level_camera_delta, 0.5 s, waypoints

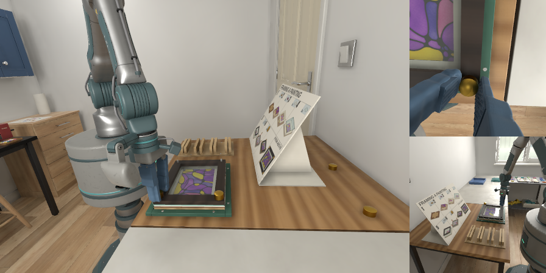R -154 301 436, 1 100 -1, -35 0 -94, 24. Base. Camera 352, -3 32 95, 100 8 0

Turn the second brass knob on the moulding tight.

R508500495500437501514 B500500500
